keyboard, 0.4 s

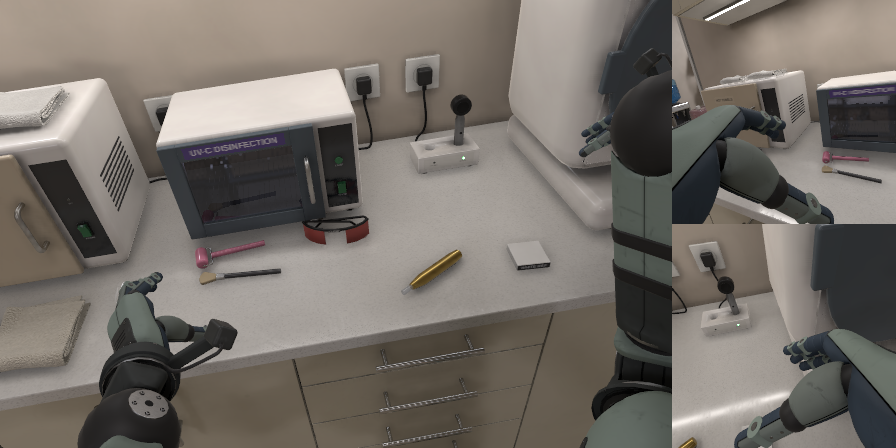R 353 408 648, -71 67 19, 45 24 86, 81, tips 13 -10 103, 18 89 104, 3 90 105, -11 90 102. L -218 398 356, 20 65 74, 76 38 -53, 81, tips 13 11 103, 20 -89 104, 5 -89 105, -9 -33 60. Camera 642, -7 63 77, 99 10 0

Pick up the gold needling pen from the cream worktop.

R> r15 L> r14 ring 0 -1 -3
